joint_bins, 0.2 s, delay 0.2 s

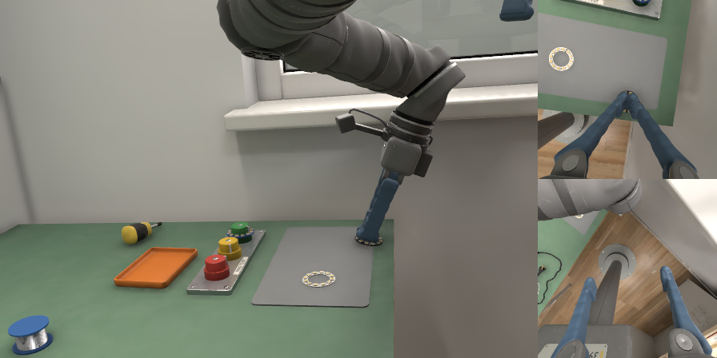R joints 99 42 -69 134 -114 131 -141, 319 -145 335, 0 0 -100, 17 -99 0, 124. L joints 80 -6 -108 68 -143 102 -81, 553 -56 17, 24 29 -93, 76 -64 0, 0. Camera -103 434 344, 86 -43 -27, -47 -88 -9

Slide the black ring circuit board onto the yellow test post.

128 128 128 128 128 128 128 255 128 125 127 128 128 129 131 0
